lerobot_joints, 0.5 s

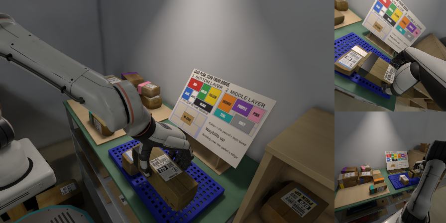R joints 68 11 99 21 63 -93, 384 -481 190, -1 -2 -100, 98 -19 0, 70, tips 22 20 177, 30 112 178, 6 113 178, -18 113 173, -39 112 155. Torso joints 476. Base. Camera 67 -735 625, 68 53 -51, 65 -76 8
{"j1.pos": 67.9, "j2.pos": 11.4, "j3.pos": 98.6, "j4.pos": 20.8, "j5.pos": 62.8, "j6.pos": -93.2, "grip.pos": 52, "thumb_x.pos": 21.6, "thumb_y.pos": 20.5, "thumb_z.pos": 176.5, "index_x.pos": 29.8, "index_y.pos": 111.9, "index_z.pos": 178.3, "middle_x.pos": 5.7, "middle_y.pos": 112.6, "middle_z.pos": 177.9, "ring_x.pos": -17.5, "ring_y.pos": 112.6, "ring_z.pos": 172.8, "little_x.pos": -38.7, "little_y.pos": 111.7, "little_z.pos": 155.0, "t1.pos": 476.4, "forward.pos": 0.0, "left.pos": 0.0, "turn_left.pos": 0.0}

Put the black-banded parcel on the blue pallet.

{"j1.pos": 68.5, "j2.pos": 16.2, "j3.pos": 102.8, "j4.pos": 27.9, "j5.pos": 56.8, "j6.pos": -99.2, "grip.pos": 41, "thumb_x.pos": 20.3, "thumb_y.pos": 40.8, "thumb_z.pos": 173.6, "index_x.pos": 29.8, "index_y.pos": 100.9, "index_z.pos": 176.3, "middle_x.pos": 5.4, "middle_y.pos": 106.5, "middle_z.pos": 176.9, "ring_x.pos": -18.0, "ring_y.pos": 109.5, "ring_z.pos": 172.2, "little_x.pos": -38.3, "little_y.pos": 110.4, "little_z.pos": 155.1, "t1.pos": 476.5, "forward.pos": -0.2, "left.pos": -0.2, "turn_left.pos": 0.0}
